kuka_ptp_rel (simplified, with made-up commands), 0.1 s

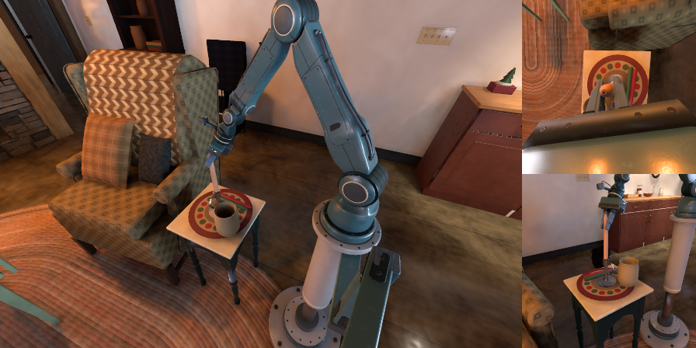R joints 16 33 116 -15 5 -26, 506 -69 915, 49 13 -86, 25 -97 0, 16. Camera 57 423 1377, 33 -70 -63, -90 -43 0

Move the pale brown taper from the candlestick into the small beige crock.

PTP_REL {A1 0.01, A2 -0.61, A3 -0.18, A4 -0.03, A5 0.78, A6 0.20}
GRIP(0.5)
